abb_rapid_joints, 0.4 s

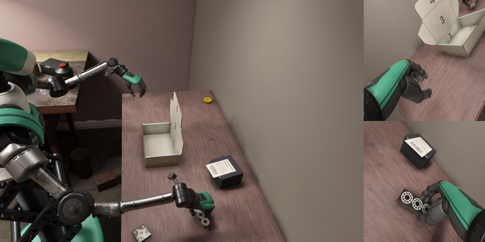R joints 40 50 -15 58 62 -59 -20, 585 -530 892, 1 2 -100, 100 2 1, 32, tips 14 18 124, 24 65 126, 6 65 126, -10 43 56, -22 42 51. L joints 44 34 -18 84 67 -71 -32, 607 212 991, 15 -16 -98, -68 70 -22, 29, tips 15 -24 124, 21 -69 126, 4 -69 125, -12 -70 122, -27 -72 109. Torso joints 299. Base. Camera 202 -972 1805, 40 67 -63, 88 -48 6
T_ROB_R: MoveAbsJ [40.0,50.2,-14.5,58.3,61.5,-58.6,-19.8], vmax, fine, tool0;
T_ROB_R: g_MoveTo 32.4;
T_ROB_R: Set_thumb [14.2,17.9,124.3];
T_ROB_R: Set_index [24.3,65.2,125.9];
T_ROB_R: Set_middle [6.5,65.5,125.5];
T_ROB_R: Set_ring [-10.0,43.0,55.7];
T_ROB_R: Set_little [-22.1,42.2,50.9];
T_ROB_L: MoveAbsJ [43.7,33.5,-18.0,83.9,67.5,-71.2,-31.8], vmax, fine, tool0;
T_ROB_L: g_MoveTo 29.5;
T_ROB_L: Set_thumb [15.0,-24.2,124.2];
T_ROB_L: Set_index [20.6,-68.6,125.5];
T_ROB_L: Set_middle [3.9,-68.8,125.2];
T_ROB_L: Set_ring [-12.3,-70.0,121.9];
T_ROB_L: Set_little [-27.5,-71.5,109.4];
Set_torso [298.7];
Set_base [0.0,0.0,0.0];

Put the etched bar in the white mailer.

T_ROB_R: MoveAbsJ [40.1,50.5,-14.4,59.1,61.5,-59.3,-19.2], vmax, fine, tool0;
T_ROB_R: g_MoveTo 17.9;
T_ROB_R: Set_thumb [17.3,44.1,118.1];
T_ROB_R: Set_index [22.3,51.2,121.9];
T_ROB_R: Set_middle [5.5,56.2,121.4];
T_ROB_R: Set_ring [-10.2,42.4,56.1];
T_ROB_R: Set_little [-21.8,42.3,51.0];
T_ROB_L: MoveAbsJ [43.5,33.6,-17.9,84.0,67.5,-71.2,-31.8], vmax, fine, tool0;
T_ROB_L: g_MoveTo 29.6;
T_ROB_L: Set_thumb [14.7,-24.6,124.9];
T_ROB_L: Set_index [20.6,-68.1,125.3];
T_ROB_L: Set_middle [3.9,-68.9,125.3];
T_ROB_L: Set_little [-27.5,-71.4,109.3];
Set_base [-0.2,0.1,0.0];
